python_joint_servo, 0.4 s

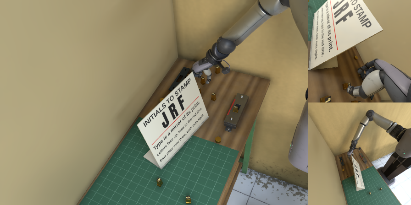R joints 129 47 3 98 27 -5 -91, 513 -296 103, 0 0 -100, 93 37 0, 28, tips 13 11 104, 13 66 105, 5 37 62, -8 34 55. Torso joints 832. Base. Camera 136 542 1023, 40 -54 -74, -87 -47 -13
arm.servo_j([2.256, 0.819, 0.059, 1.706, 0.475, -0.090, -1.593])
arm.gripper.move(0.028)
arm.move_thumb(0.013, 0.011, 0.104)
arm.move_index(0.013, 0.066, 0.105)
arm.move_middle(0.005, 0.037, 0.062)
arm.move_ring(-0.008, 0.034, 0.055)
torso.move(0.832)
base.move(0.000, 0.000, 0.000)

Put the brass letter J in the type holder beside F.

arm.servo_j([2.326, 0.879, 0.037, 1.830, 0.521, 0.110, -1.535])
arm.gripper.move(0.027)
arm.move_index(0.013, 0.067, 0.105)
